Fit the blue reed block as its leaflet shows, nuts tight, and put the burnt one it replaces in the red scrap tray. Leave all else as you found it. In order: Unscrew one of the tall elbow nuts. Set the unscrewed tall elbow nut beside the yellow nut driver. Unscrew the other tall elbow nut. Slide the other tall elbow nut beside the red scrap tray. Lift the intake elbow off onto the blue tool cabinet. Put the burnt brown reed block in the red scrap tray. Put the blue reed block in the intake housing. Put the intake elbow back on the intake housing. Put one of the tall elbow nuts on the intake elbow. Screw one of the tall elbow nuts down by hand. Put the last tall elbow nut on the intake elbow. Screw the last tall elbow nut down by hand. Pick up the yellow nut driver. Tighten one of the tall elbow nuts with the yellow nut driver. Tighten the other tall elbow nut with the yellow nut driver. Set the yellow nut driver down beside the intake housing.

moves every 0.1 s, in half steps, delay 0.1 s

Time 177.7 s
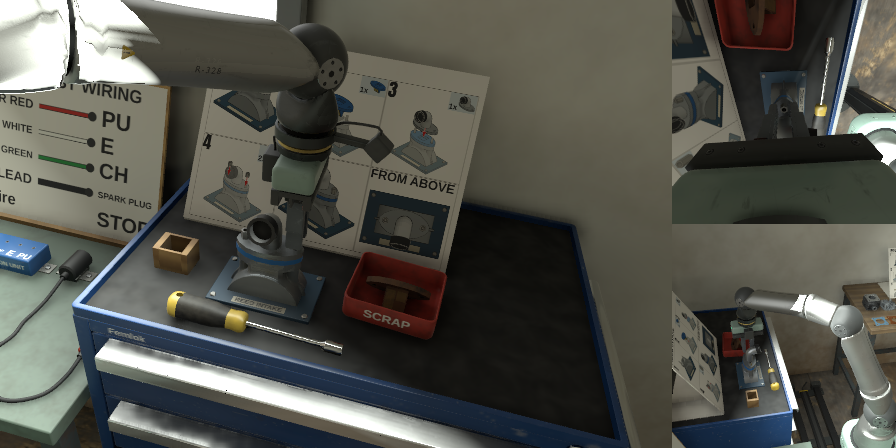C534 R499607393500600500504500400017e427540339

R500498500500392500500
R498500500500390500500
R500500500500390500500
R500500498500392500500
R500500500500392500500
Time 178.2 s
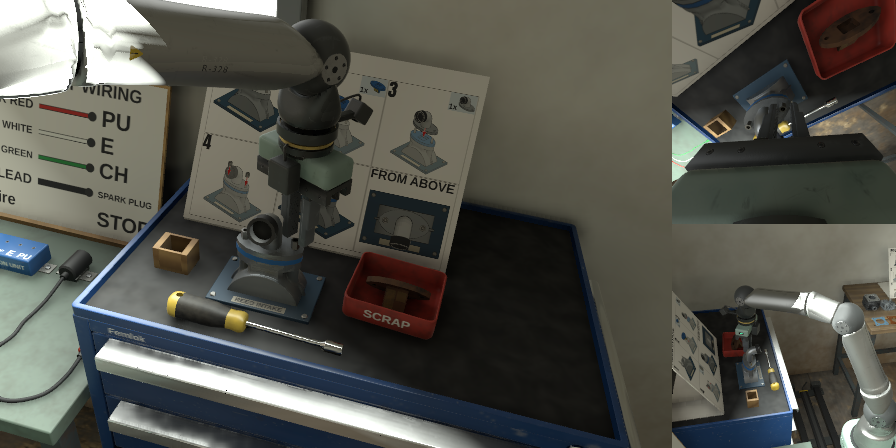C534 R499606393500600500589500454017e430539336

R500500500500392500500
R500500500500392500500
R500500500500392500500
R500502500500390500500
R498504500500390500500
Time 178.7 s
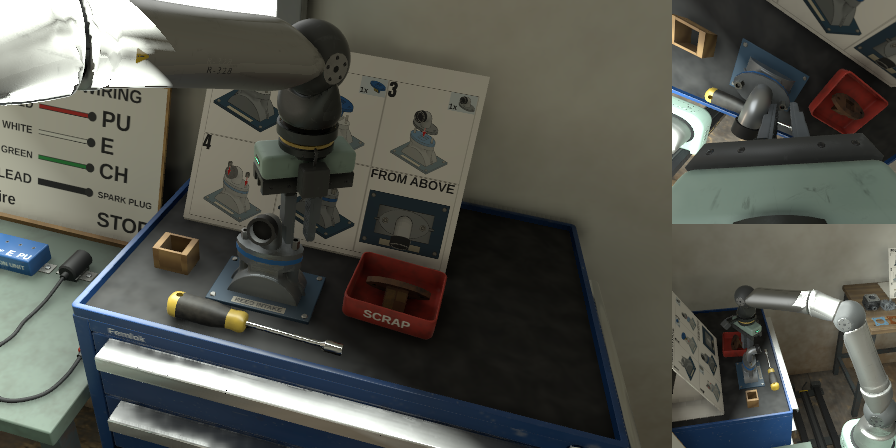C534 R499606393500600500590500544017e431539334

R494508500500392500500
R496512502500392500500
R498512502502392500500
R500508500502392500500
R500502498500400500483
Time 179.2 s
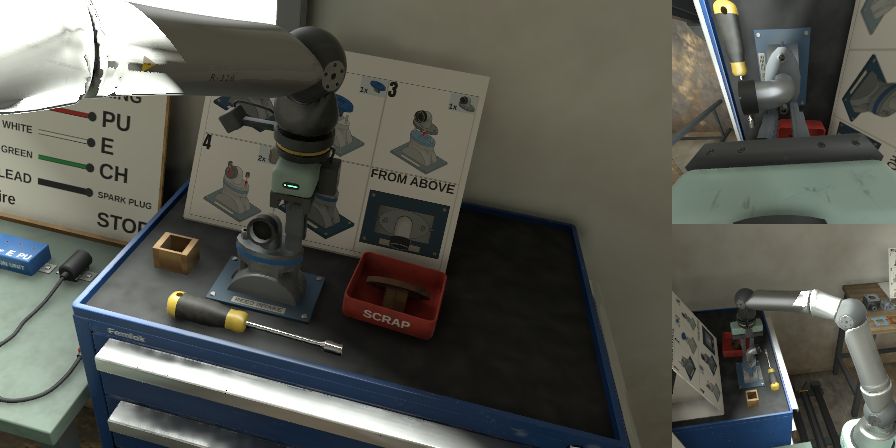C534 R498609394500600500506500600017e433539332

R500500500500438500500
R500500502500478500500
hold
hold
hold
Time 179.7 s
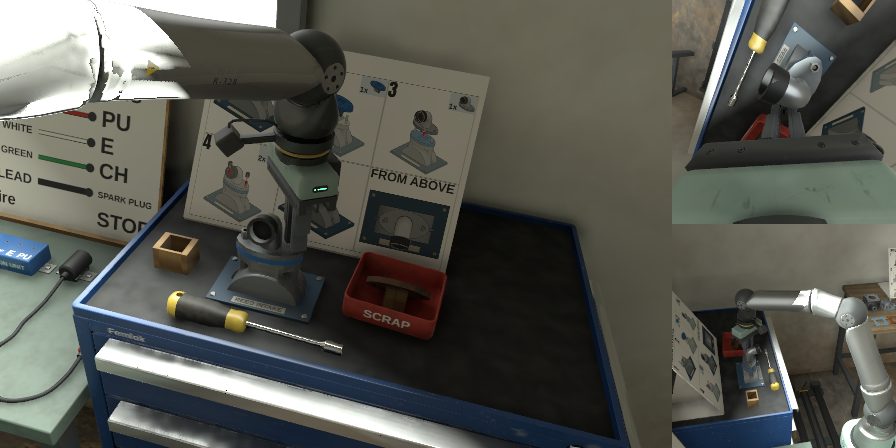C534 R498609393500600500459500591010e434539330

R500500500500548500500
R500500500500594500500
R500500500500608500500
R500500500500608500500
R500500500500608500500
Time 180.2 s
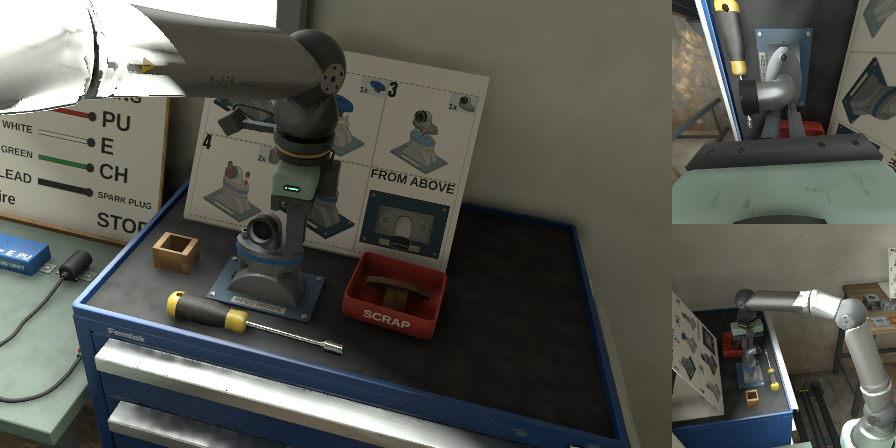C534 R498609394500600500524500597010e433539332

R500500500500608500500
R500500500500608500500
R500500500500608500500
R500500500500610500500
R500500500500610500500
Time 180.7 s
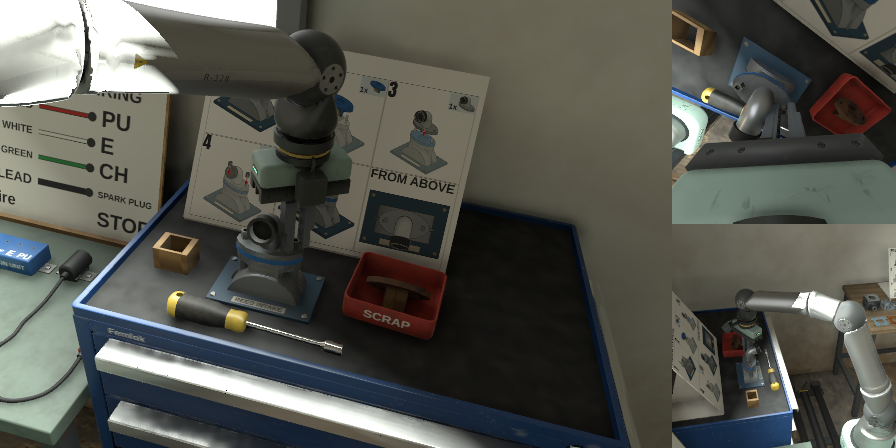C534 R498609394500600500598500518010e430539335

R500500500500608500500
R500500500500608500500
R500500500500608500500
R500500500500608500500
R498500500500608500500
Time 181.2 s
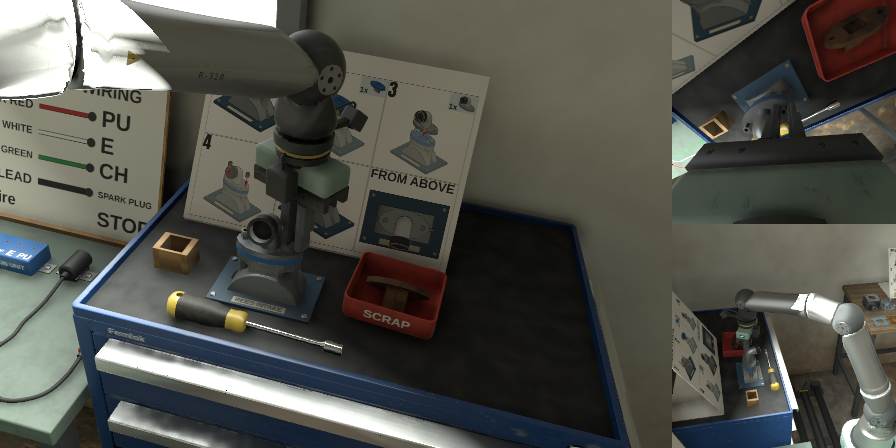C534 R498609394500600500572500431010e428539337

R498500500500610500500
R498500500500610500500
R498500500500608500500
R498500500500608500500
R498500500500600502510e498502504
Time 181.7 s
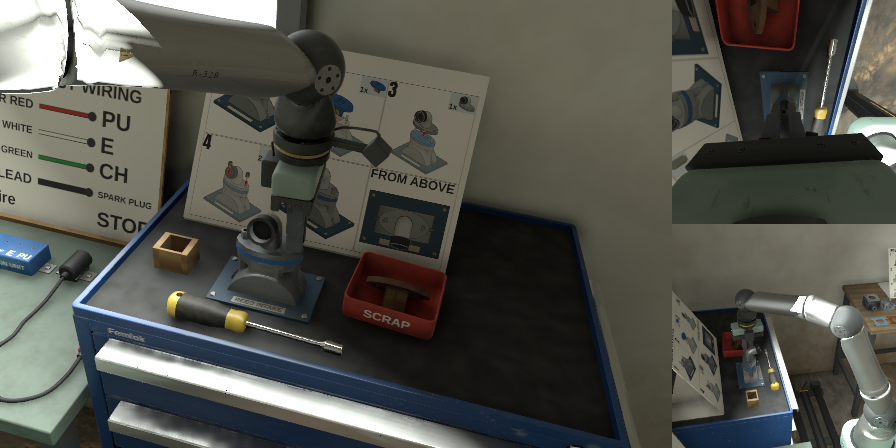C534 R498609393501600500476500403010e426539340

R498500500500562502507
R502500500500514500500
R500494502500456500500
R502488500500412500500
R504488498500394500500
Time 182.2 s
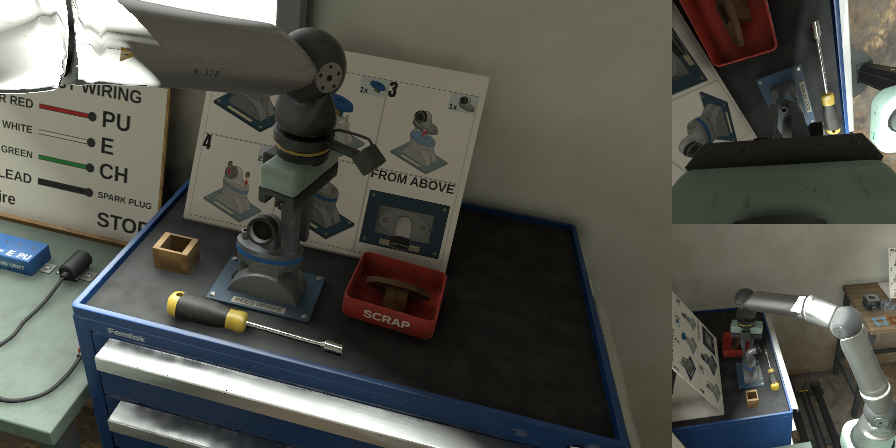C534 R498608394500600500463500407017e426540340

R506490498500390500500
R504494500500392500500
R500498500500392500500
R500500500500390500500
R500500500500392500500
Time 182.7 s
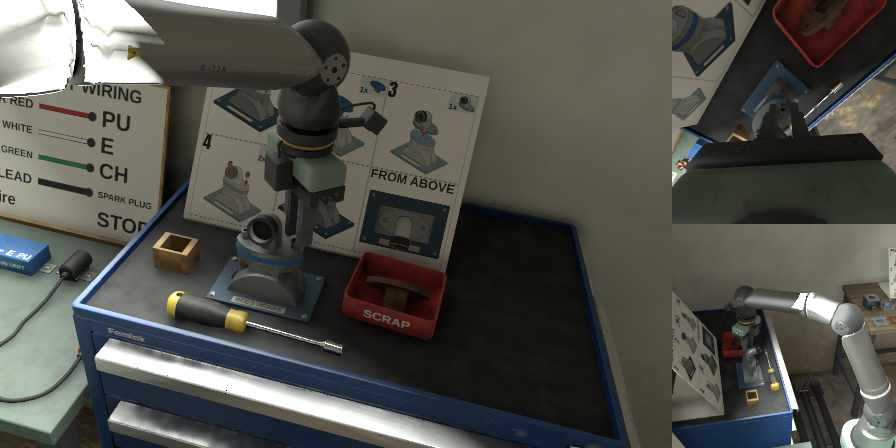C534 R499606393500600500562500422017e428540338

R500500500500392500500
R500500500500390500500
R500500500500392500500
R500500500500392500500
R500500500500392500500
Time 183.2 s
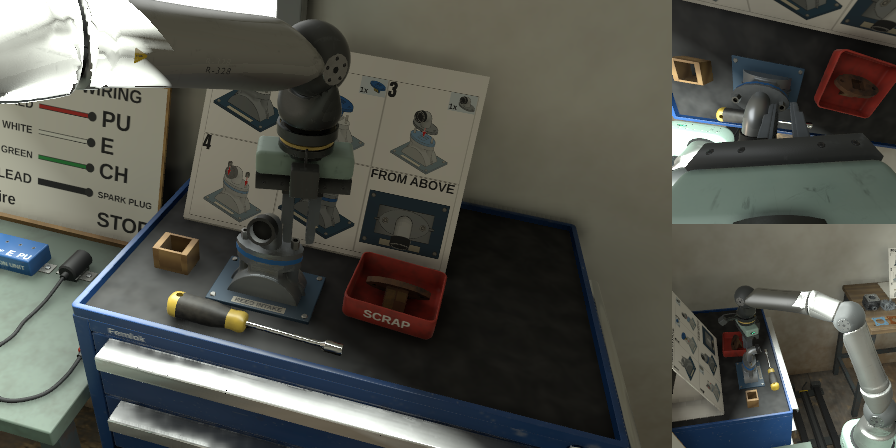C534 R499606393500600500599500514017e430539335

R500502500500392500500
R496504500500390500500
R494508502500390500500
R496512502500392500500
R498514500500392500500
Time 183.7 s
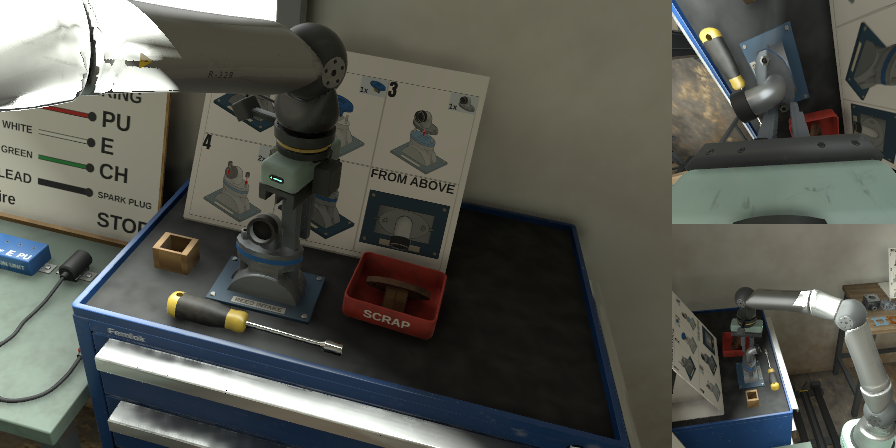C534 R498608394500600500527500596017e433539332

R500508500500392500500
R500502500500400500483
R500500500500438500500
R500500500500478500500
hold
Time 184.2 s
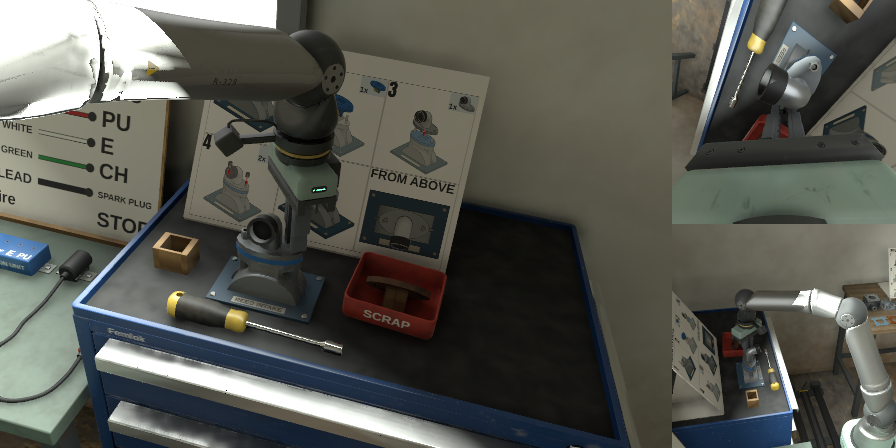C534 R498609393500600500459500591009e434540330

R500500500500508500500
R500500500500548500500
R500500500502588500500
R500500500502606500500
R500500500500608500500
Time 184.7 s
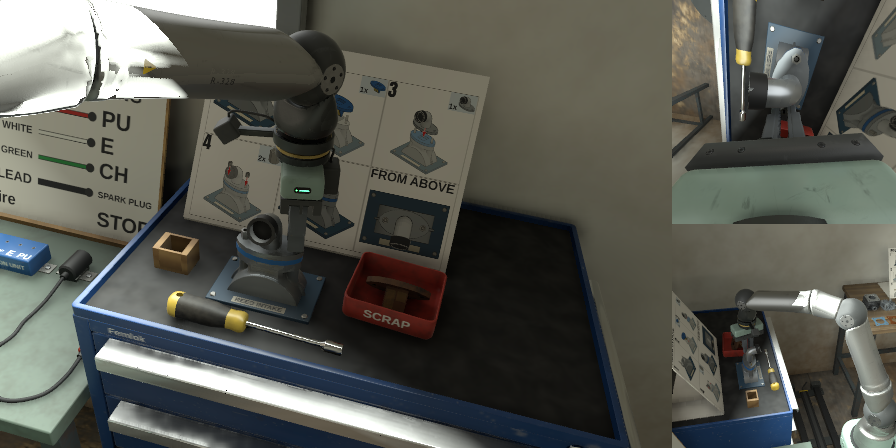C534 R498609393500600500503500600009e433539331

R500500500500608500500
R500500500500608500500
R500500500500610500500
R500500500500610500500
R500500500500608500500
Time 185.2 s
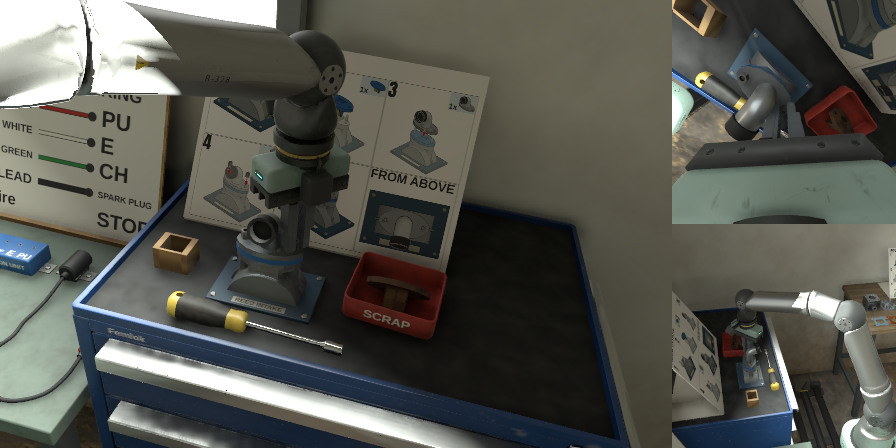C534 R498609393500600500588500547009e431539334

R500500500500608500500
R500500500500608500500
R500500500500610500500
R500500500500610500500
R500500500500608500500
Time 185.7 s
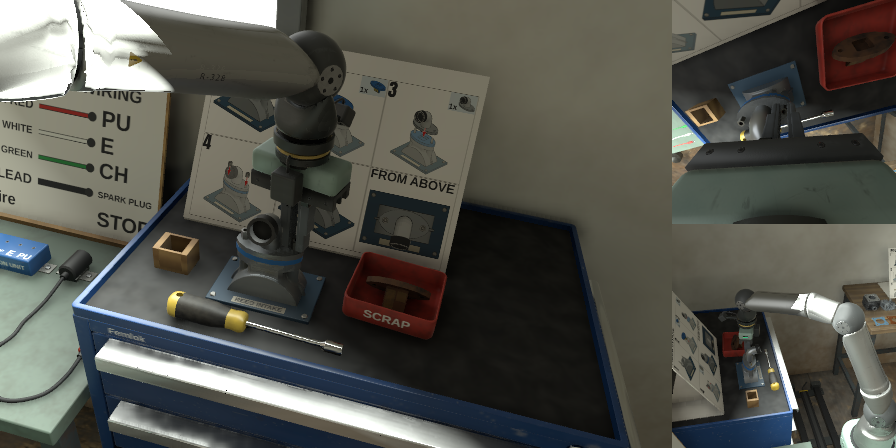C534 R498609393500600500585500447009e429539337

R500500500500608500500
R500500500500608500500
R500500500500608500500
R500500500500610500500
R500500500500608500500
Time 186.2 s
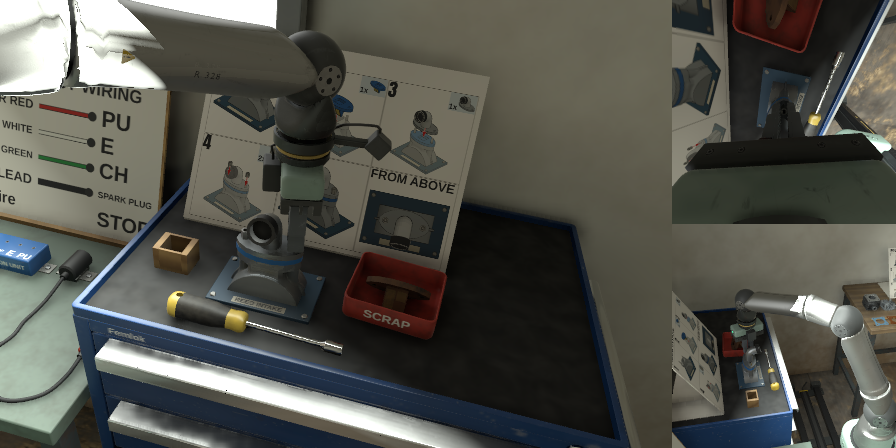C534 R498609393500600500497500400009e426540340

R500500500500600500500
R500500500500562500500
R500500500500522500500
hold
hold
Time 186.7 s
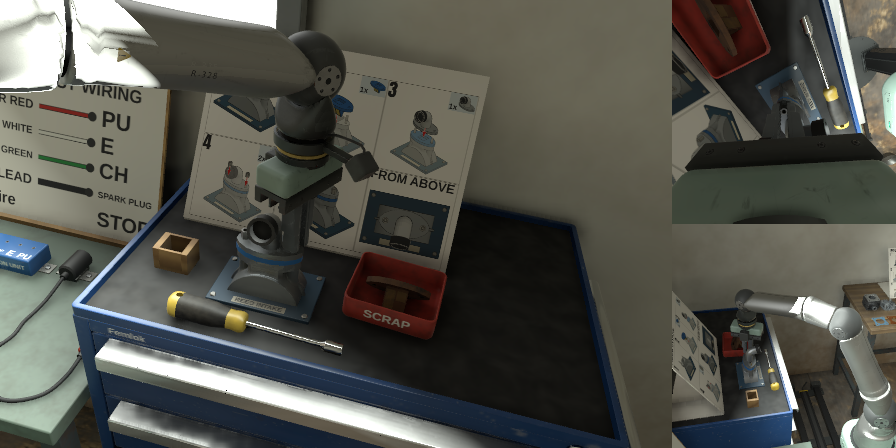C534 R498609393500600500441500419009e425540342

R500500500500498500510
R500500500500498500508
hold
hold
R500498500500492500500
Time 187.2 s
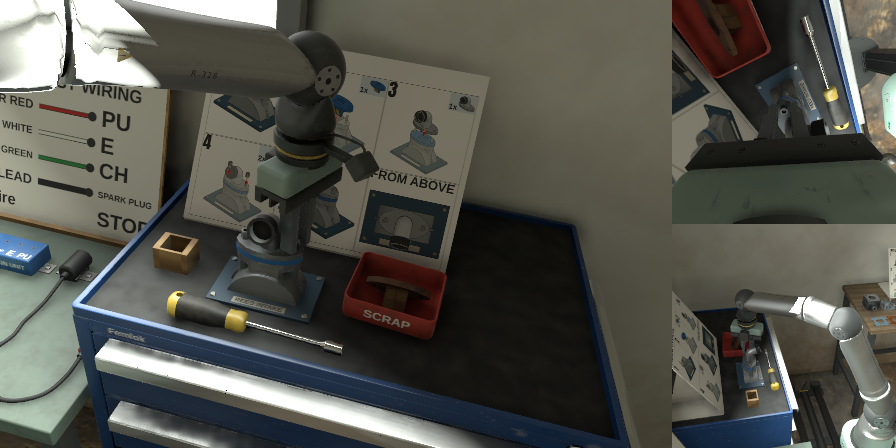C534 R498609393500600500442500419017e425540342

R500494500500454500500
R500488500500414500500
R504488500500396500500
R506490500500392500500
R504494498500390500500
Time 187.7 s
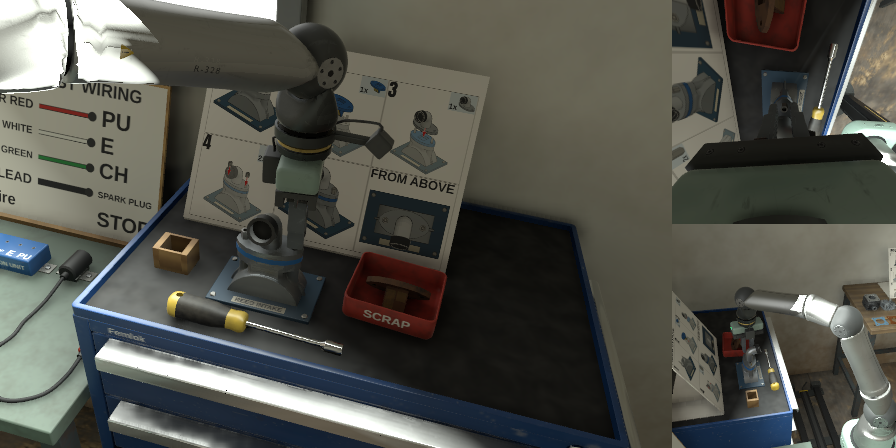C534 R499607393500600500504500400017e426540340

R500498498500390500500
R500500500500392500500
R500500502500392500500
R500500500500392500500
R500500498500392500500
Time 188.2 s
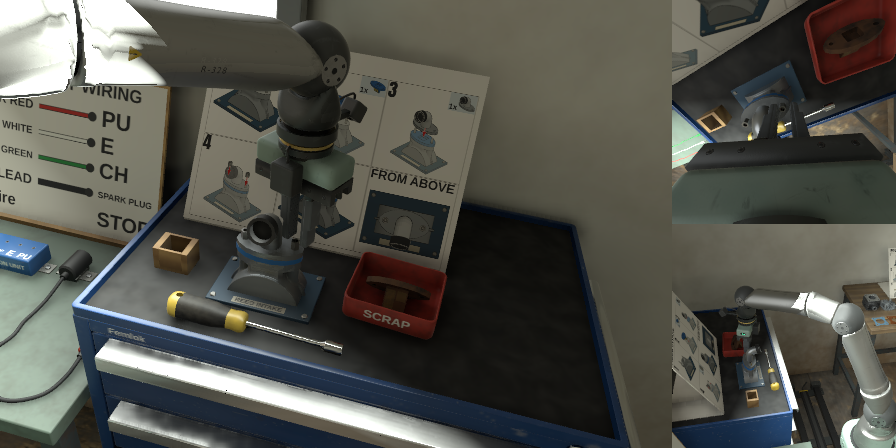C534 R499607393500600500593500463017e429539337

R500500500500392500500
R500500500500392500500
R500500500500390500500
R500500500500390500500
R496504502500392500500
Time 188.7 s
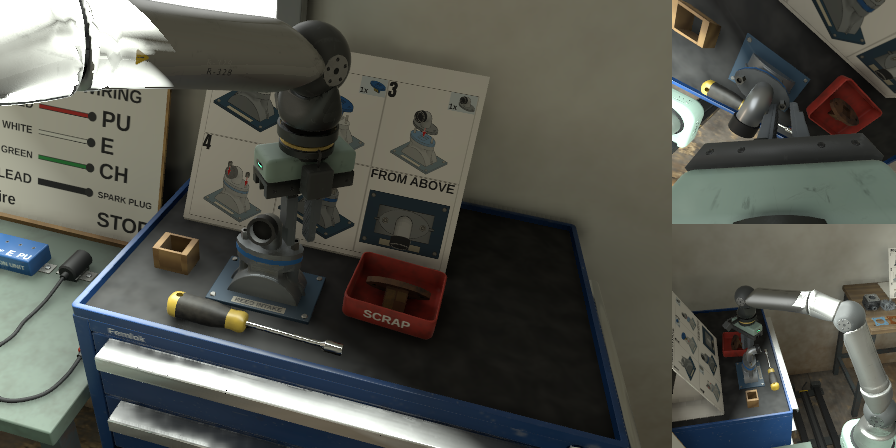C534 R499607393500600500584500554017e431539335

R494508502500392500500e509500484
R496512500500392500500
R500514498500392500500
R500510502502392500500
R500502500502398500483
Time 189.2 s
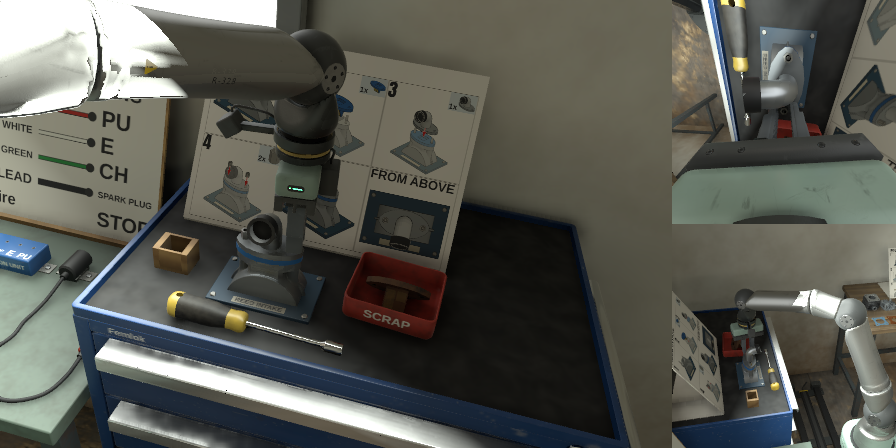C534 R498609394500600500486500599017e434540331

R500500500500438500500
R500500500500480500500
hold
R500500500500508500500
R500500500500546500500
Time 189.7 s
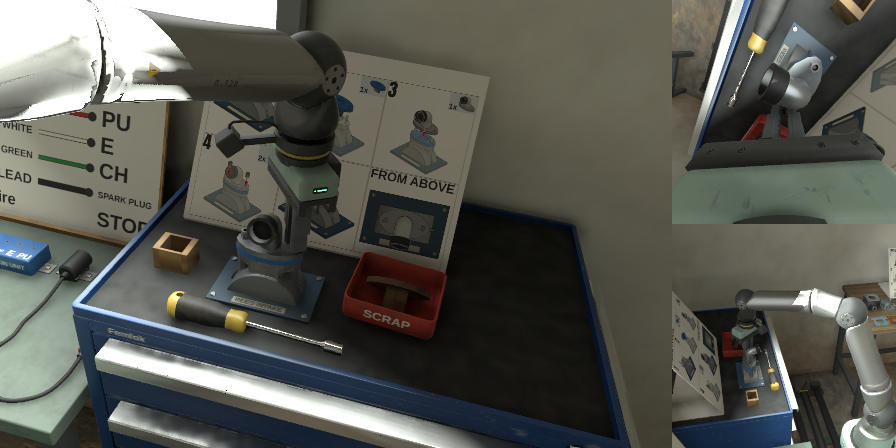C534 R498609393500600500460500591009e435540330

R500500500500586500500
R500500500500604500500
R500500500500606500500
R500500500500606500500
R500500500500608500500
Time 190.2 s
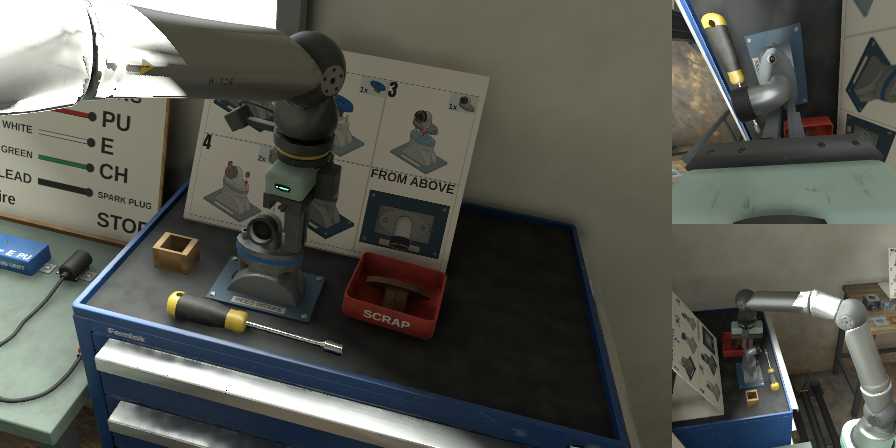C534 R498609394500600500542500591009e433539332

R500500500500608500500
R500500500500606500500
R500500500498606500500
R500500500498608500500
R500500500500608500500
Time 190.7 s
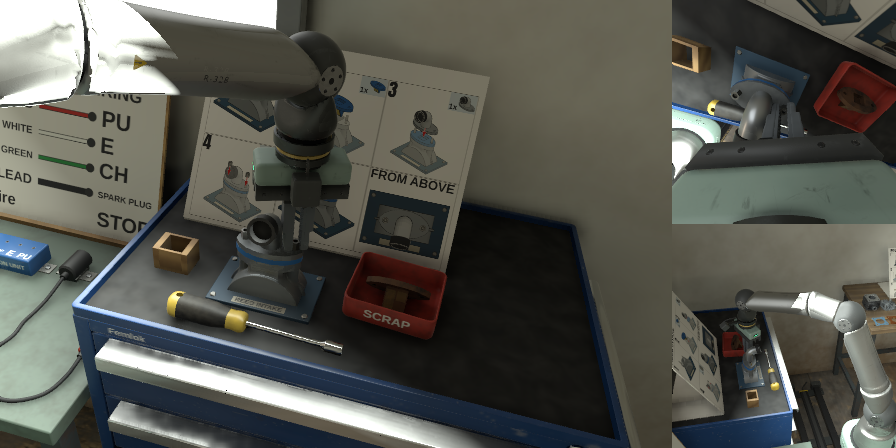C534 R498609393500600500600500500009e430539335

R500500500500606500500
R500500500500606500500
R500500500500608500500
R500500500500608500500
R500500500500608500500
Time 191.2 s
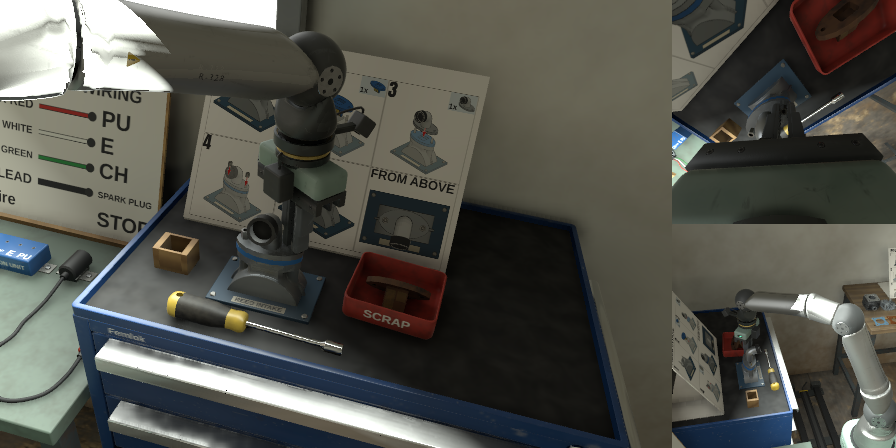C534 R498609393500600500560500420009e428539337

R500500500500606500500
R500500500500606500500
R500500500500608500500
R500500500500608500500
R500500500500606500500
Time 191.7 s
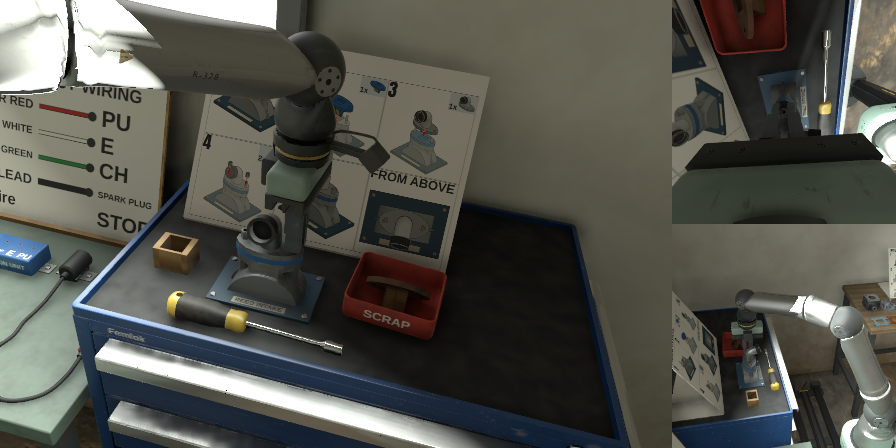C534 R498609393500600500462500408009e426540340

R500500500500606500500
R500500500500606500500
R500500500498600500500
R500500500498562498500
R500500500500522500500
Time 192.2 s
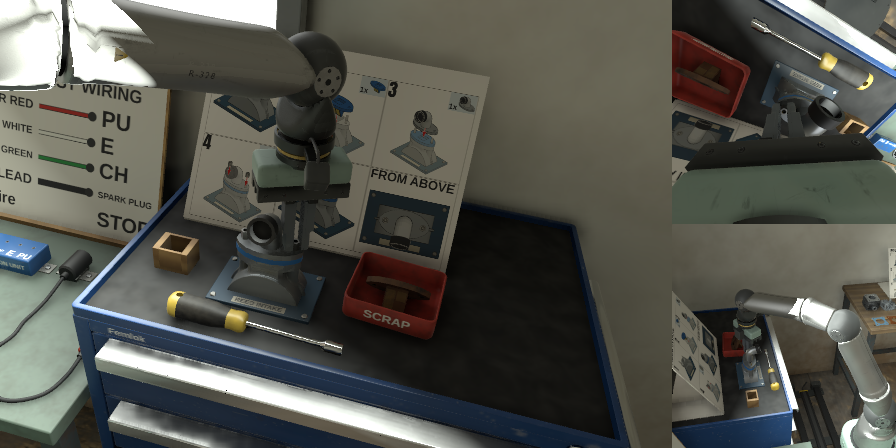C534 R498609393500600500402500479009e423540344

hold
hold
R500500500500530500500
R500500500500558500510
R500500500500542500508
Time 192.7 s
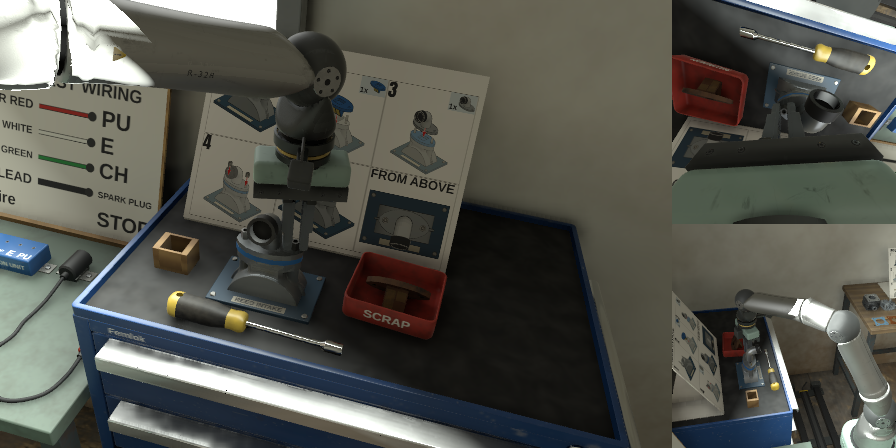C534 R498609393500600500400500497009e423541344

R500500500500514500500
R496500502500502500500
R496500502500492500500
R496494502500452500500
R498488500500412500500
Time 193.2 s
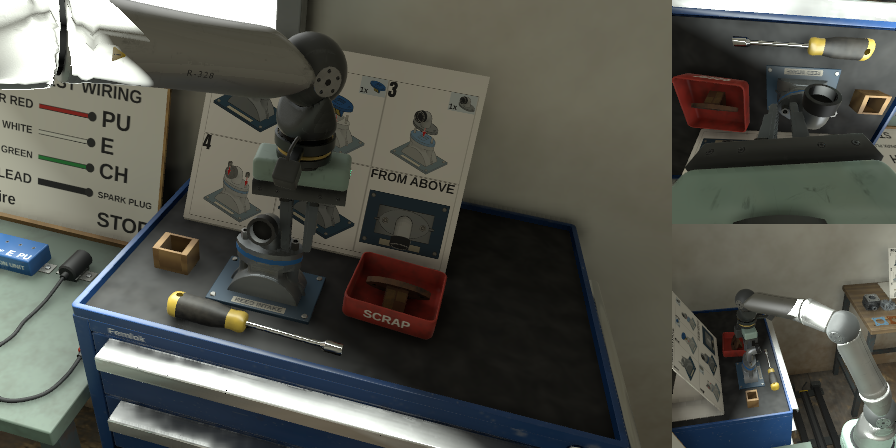C534 R499609394500600500400500503017e423541345

R500486498500394500500
R500488498500388500500
R500496498500388500500
R498506500500390500500
R496512500500392500500
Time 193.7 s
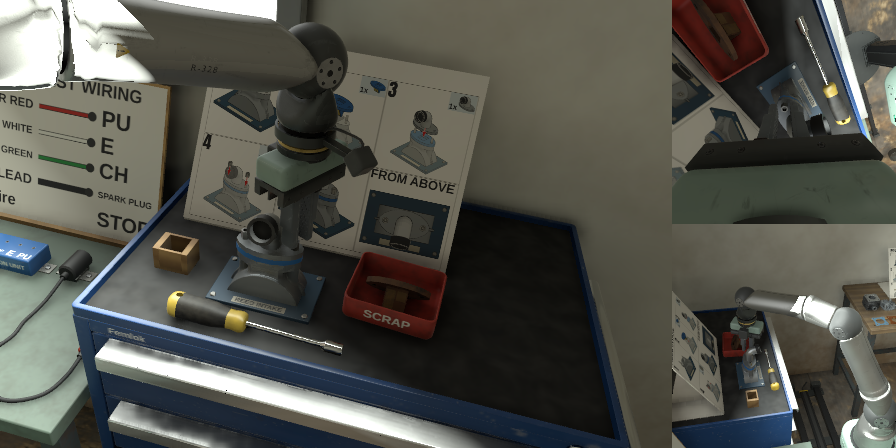C534 R499607393500600500445500417017e425540342

R498514502500392500500
R500508502500392500500
R500502500500400500483
R500500498500438500500
R500500500500478500500
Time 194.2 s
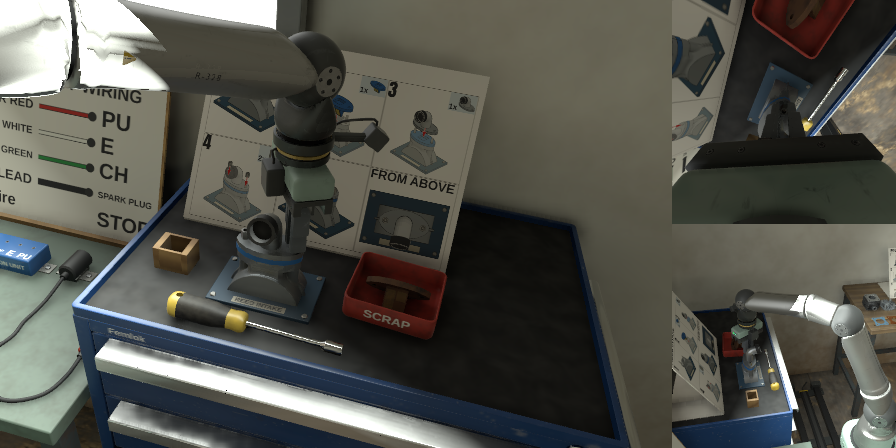C534 R498609393500600500540500408009e427539338

hold
R500500500500506500500
R500500500500534500500
R500500500500562500500
R500500500500574500500
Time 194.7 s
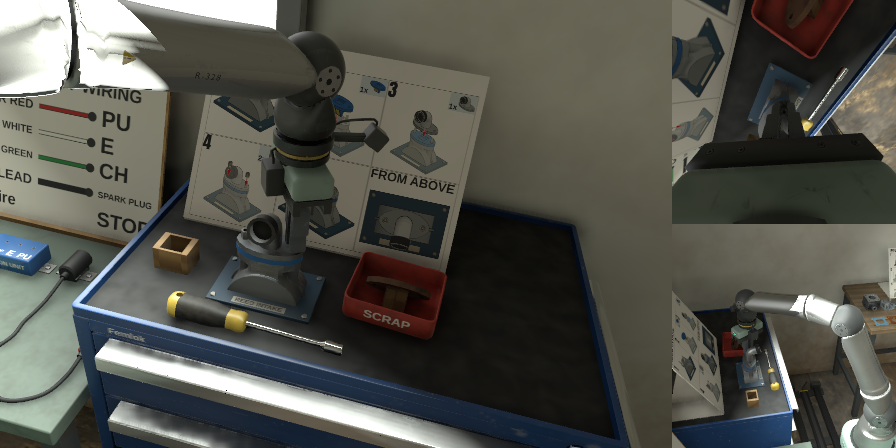C534 R498609393500600500525500403009e427539339

R500500500500576500500
R500500500500576500500
R500500500500572500500
R500500500500546500500
hold
